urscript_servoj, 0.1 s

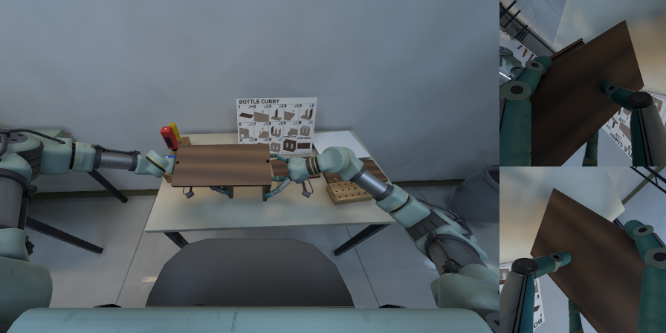R joints 41 43 -49 106 -107 64 103, 491 -75 179, 16 81 -56, -23 59 78, 106, tips 0 -28 146, 76 21 145, -74 23 145. L joints 92 45 -131 99 12 30 24, 497 93 179, 14 -89 -43, 24 45 -86, 101, tips 0 37 151, 68 -13 148, -67 -16 148. Torso joints 392. Base. Head 0 49. Camera 105 0 683, 65 0 -76, 0 -100 0
servoj([0.7194, 0.7529, -0.8519, 1.8470, -1.8629, 1.1176, 1.7943]) # right
rq_move(64) # right
set_thumb([0.000, -0.028, 0.146]) # right
set_index([0.076, 0.021, 0.145]) # right
set_middle([-0.074, 0.023, 0.145]) # right
servoj([1.5972, 0.7906, -2.2892, 1.7207, 0.2063, 0.5304, 0.4224]) # left
rq_move(74) # left
set_thumb([0.000, 0.037, 0.151]) # left
set_index([0.068, -0.013, 0.148]) # left
set_middle([-0.067, -0.016, 0.148]) # left
set_torso([0.392])
set_base([0.000, 0.000, 0.0000])
set_head([0.0014, 0.8515])

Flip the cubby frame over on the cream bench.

servoj([0.7501, 0.7151, -0.9050, 1.7021, -1.7797, 1.2143, 1.7670]) # right
rq_move(91) # right
set_thumb([0.000, -0.027, 0.146]) # right
set_index([0.016, 0.010, 0.146]) # right
set_middle([-0.020, 0.011, 0.145]) # right
servoj([1.5687, 0.7133, -2.3500, 1.5905, 0.1350, 0.6743, 0.5788]) # left
rq_move(101) # left
set_thumb([0.000, 0.036, 0.150]) # left
set_index([0.007, -0.004, 0.143]) # left
set_middle([-0.009, -0.006, 0.144]) # left
set_torso([0.394])
set_base([0.000, 0.000, -0.0002])
